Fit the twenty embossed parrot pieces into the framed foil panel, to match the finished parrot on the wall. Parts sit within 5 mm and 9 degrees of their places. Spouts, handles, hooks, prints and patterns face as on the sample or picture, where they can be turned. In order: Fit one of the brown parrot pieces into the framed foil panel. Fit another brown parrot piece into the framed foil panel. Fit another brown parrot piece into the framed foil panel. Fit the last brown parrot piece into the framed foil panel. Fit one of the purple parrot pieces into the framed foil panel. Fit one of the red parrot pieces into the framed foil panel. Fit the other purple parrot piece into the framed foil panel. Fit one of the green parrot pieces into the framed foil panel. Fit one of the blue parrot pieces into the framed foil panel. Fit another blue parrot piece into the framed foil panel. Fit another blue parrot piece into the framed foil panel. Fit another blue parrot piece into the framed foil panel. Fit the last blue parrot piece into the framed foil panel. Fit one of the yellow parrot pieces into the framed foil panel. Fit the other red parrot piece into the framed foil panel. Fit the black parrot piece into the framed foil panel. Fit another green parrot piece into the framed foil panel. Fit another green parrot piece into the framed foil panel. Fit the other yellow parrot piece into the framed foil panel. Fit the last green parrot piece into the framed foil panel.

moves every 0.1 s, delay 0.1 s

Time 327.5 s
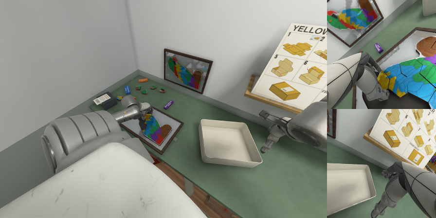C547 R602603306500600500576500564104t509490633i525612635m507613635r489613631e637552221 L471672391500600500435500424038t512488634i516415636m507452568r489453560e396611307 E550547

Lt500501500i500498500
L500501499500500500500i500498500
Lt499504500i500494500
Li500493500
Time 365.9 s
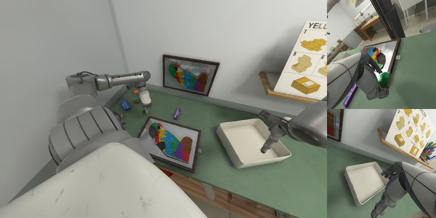C547 R602603306500600500576500564104t509490633i525612635m507613635r489613631e637551220 L468660391500600500464500593030t513483634i516421635m507452569r489454562e412577353 E550547

L504501474499542500500t499493499
L504501475499541501500t499493499
L504502474500541501500t499493499
L504502474500541501500t499493499
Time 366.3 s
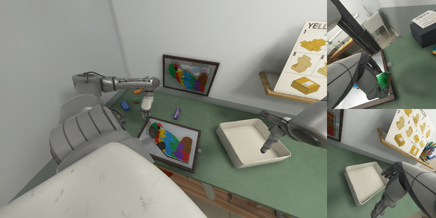C547 R602603306500600500576500564104t509490633i525612635m507613635r489613631e637551220 L470661380500600500531500595030t513483634i516421635m507452569r489454562e417578355 E550547

L504502474500540500500t499493499e511496508
L504503475500540500500t499493499e512488511
L503504475500539500500t499493499e511491509
L504504476500538500500t499493499e511497507
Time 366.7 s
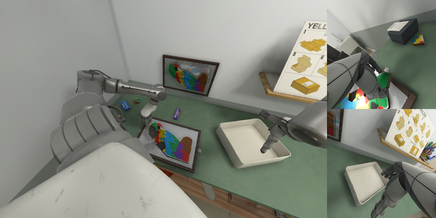C547 R602603306500600500576500564104t509490633i525612635m507613635r489613631e637551220 L472663370500600500579500562030t513483634i516421635m507452569r489454562e420575359 E550547

L503505479500533500500t499493499e510498506
L502506482500527500500t499493499e510498506
L502505487500519500500t499493499e509499505
L501504491500513500500t499493499e506501503
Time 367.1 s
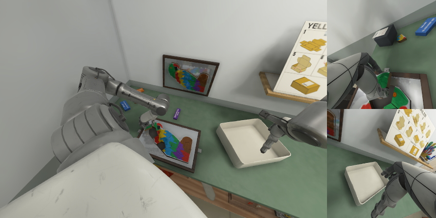C547 R602603306500600500576500564104t509490633i525612635m507613635r489613631e637551221 L473665363500600500597500525030t513483634i516421635m507452569r489454562e424574361 E550547

L500503495500507500500t499493499
L500502497t499493499
Lt499493499i501507499
Lt499493499
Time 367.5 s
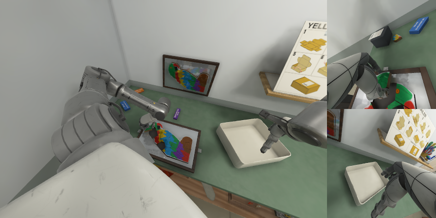C547 R602603306500600500576500564104t509490633i525612635m507613635r489613631e637551221 L473667362500600500598500519030t513483634i516421635m507452569r489454562e424574361 E550547

Lt499493499
Lt499493499
L499500498t499493499
L498503498t499493500
L498506499t499493500
L499507499t499493499
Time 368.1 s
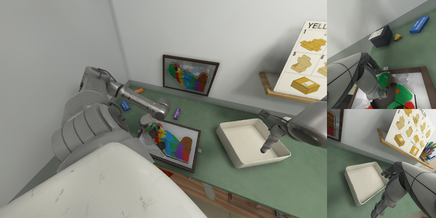C547 R602603306500600500576500564104t509490633i525612635m507613635r489613631e637551221 L473668361500600500598500519030t513483634i516422635m507452569r489454562e424575361 E550547

L500506499t499495499i501505499
L501505499t499498500i500502500
L501504499t500501500i500499500
hold
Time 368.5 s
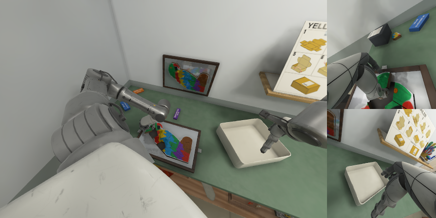C547 R602603306500600500576500564104t509490633i525612635m507613635r489613631e637551220 L473671362500600500598500519031t513484634i516421635m507452569r489454562e425577360 E550547

Lt500501500i500499500
L500499499501500497500i500498500
L499499499501500494500t500503500i500496500
L497497498502500490500i500495500
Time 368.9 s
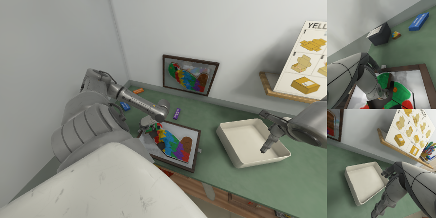C547 R602603306500600500576500564104t509490633i525612635m507613635r489613631e636551221 L473671362504600500598496519033t513485634i516420635m507452569r489454562e423576360 E550547

L496496498503500487500i500494500
L498496498503501487500i500494500
L501497499502501489500t500499500i500494501
L508498500i500494501
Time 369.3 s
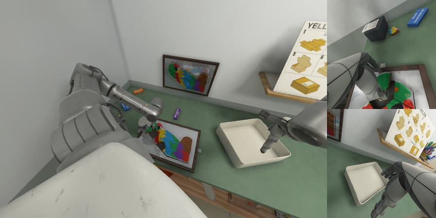C547 R602603306500600500576500564104t509490633i525612635m507613635r489613631e637551221 L474670362521598504596479518037t512487634i516417635m507452569r489454562e416569358 E550547

L514499501
L517500501500500499500i500499500
L517500501i500503500
L513500500i500504500
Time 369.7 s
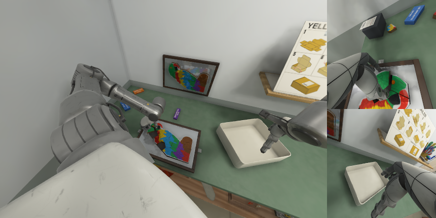C547 R602603306500600500576500564104t509490633i525612635m507613635r489613631e637551221 L479670362522597504596477518038t513486634i516412635m507452569r489454562e419572359 E550547

L508499500i500504500
L502498499i500504500
L499495498500500501500
L498491498499500505500
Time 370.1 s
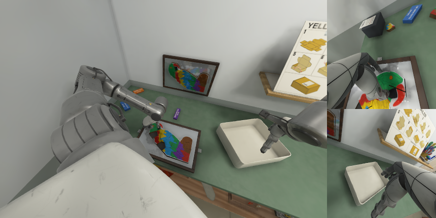C547 R602603306500600500576500564104t509490633i525612635m507613635r489613631e637551220 L481669362522597504596477518037t513486634i516415635m507452569r489454562e420573359 E550547

L499489499498500511500i501502499
L501491500498500515500i500498500m500501503r500501503
L503494499498500516500t500499500i500496500m500501506r500501505e529514510
L503497499498500511500m500500507r500501506e522508508
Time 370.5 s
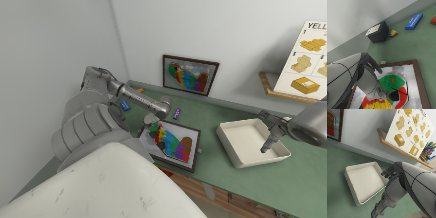C547 R602603306500600500576500564104t509490633i525612635m507613635r489613631e637551221 L481666362504600501598496519036t513486634i516415635m507453572r489455565e428576363 E550547

Lm500500506r500501505
Li500499500m500500505r500502504
hold
hold
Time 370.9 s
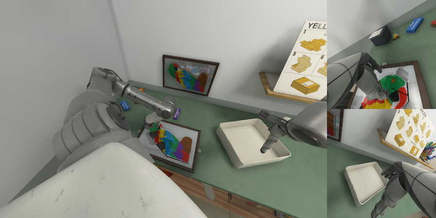C547 R601603306500600500576500564104t509490633i525612635m507613635r489613631e637551221 L481666362500600500598500519036t513485634i516414635m507453579r489457570e430576363 E550547

L500499499t500502501i501496501m499500505r500500501
Lt498510501i503488502m498495524
Lt497518501i505480501m498471547
Lt497521499i508480499m501444548
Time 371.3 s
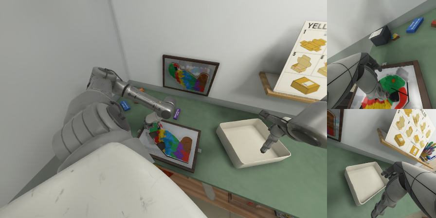C547 R602603306500600500576500564104t509490633i525612635m507613635r489613631e636551220 L481666362500600500598500519047t512491635i518404637m505452595r489457571e430576363 E550547

Lt498515498m501446530
Li504494498m501462508
Lm501483500
hold
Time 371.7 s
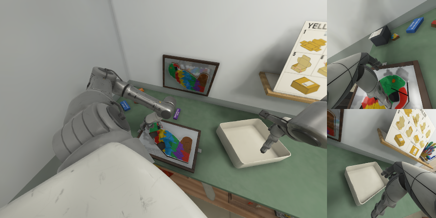C547 R602603306500600500576500564104t509490633i525612635m507613635r489613631e637551221 L481666362500600500598500519103t509509633i525388635m507392636r489457571e430576363 E550547

L499499499500499500500t500498501i500504501m500502500
L496497500501497500500t501494501i500508501m500508500
L491495503501493500500t501491501i500511501m500511500
L482494506502486500500t502490500i500511500m500511500
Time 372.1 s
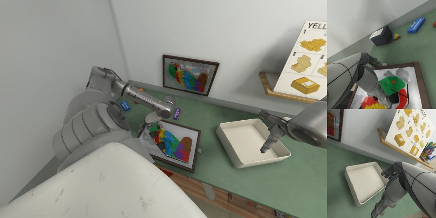C547 R602603306500600500576500564104t509490633i525612635m507613635r489613631e636551220 L479665363500600501597500523094t509505634i525396636m507396635r489457571e429575363 E550547

L473494510502479501500t501493500i500510500m500511500
L463495515502472501500i500510500m500511500
L455496519502466501500t500498499i500510500m500511500
L449496521502461502500t501494500i500504500m500505500
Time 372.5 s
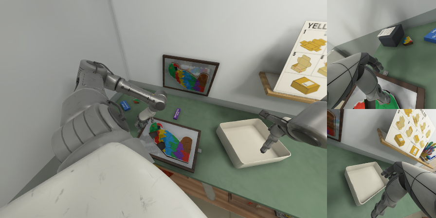C547 R601603306500600500576500564104t509490633i525612635m507613635r489613631e636551220 L467664368498600503585500553074t511498634i525407636m507408635r489457571e423568362 E550547

L446497522502459502500t501491500i500504500m500504500
L446499523502459502500t502490500i500503500
L447501523501459503500t500501500i500501500
L448502523501459503500t500497500i500504500m500504500r500500498
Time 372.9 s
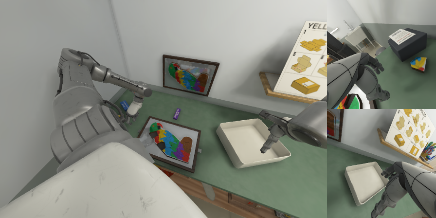C547 R602603306500600500576500564104t509490633i525612635m507613635r489613631e637551220 L444663378493600503540500592059t512488634i525413636m507413635r489457571e414556358 E550547

L449504522501461503500i500501500m500501500r500500501
L455505519500466502500m500499500r500500501
L463506515500472502500t500500499m500498500r500500501
L473506510501480502500t500497500
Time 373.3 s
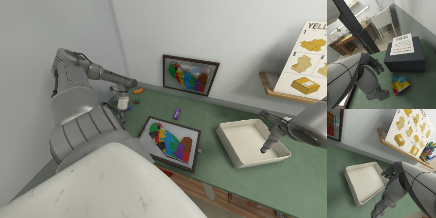C547 R602603306500600500576500564104t509490633i525612635m507613635r489613631e637551220 L424666387489599498486501599057t512487634i525414636m507414635r489457572e411555356 E550547

L482506506501487501500
L491504502500493500500
L496501500
hold
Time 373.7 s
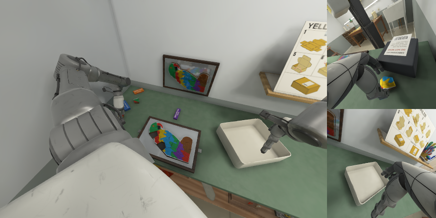C547 R602603305500600500576500564104t509490633i525612635m507613635r489613631e637551220 L418668390489599496469500595055t513485634i525414636m507414635r489457571e410560355 E550547

L500499499
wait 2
L501503498
L501507498
L501511498
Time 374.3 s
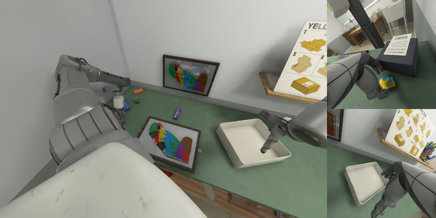C547 R602603306500600500576500564104t509490633i525612635m507613635r489613631e637551220 L418670390489599496470500595055t513484634i525414636m507414635r489457571e411562355 E550547

L500512498t500498500i500502500m500502500
L500511498t501495500i500505500m500506500
L500506499501499500500t501492500i500509500m500509500
L500502499t502490500i500511500m500510500
